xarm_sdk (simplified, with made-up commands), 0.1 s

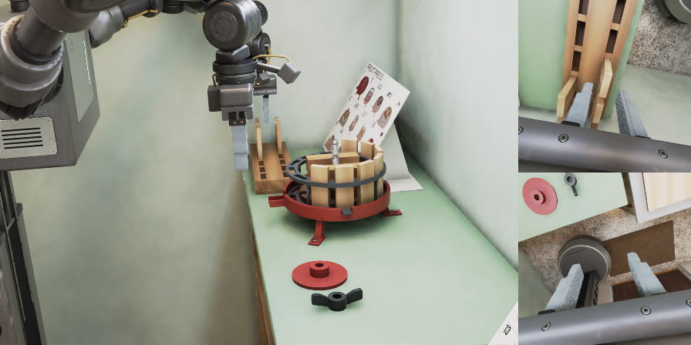R 430 -358 330, 0 0 -100, -8 -100 0, 60. L 520 487 155, 0 0 -100, -100 4 0, 32. Base. Camera 385 -1407 676, 6 94 -34, 99 -9 -6
right.set_servo_cartesian([429.5, -358.2, 330.4, -179.9, 0.0, -4.8])
right.set_gripper_position(465)
left.set_servo_cartesian([519.8, 486.6, 155.4, -179.9, 0.1, -92.1])
left.set_gripper_position(248)
base.move(0.0, 0.0, 0.0)

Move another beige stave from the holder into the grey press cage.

right.set_servo_cartesian([429.7, -358.2, 330.3, -179.9, 0.1, -4.8])
left.set_servo_cartesian([519.4, 486.6, 124.7, -180.0, 0.1, -92.0])
base.move(0.1, 0.0, 0.0)
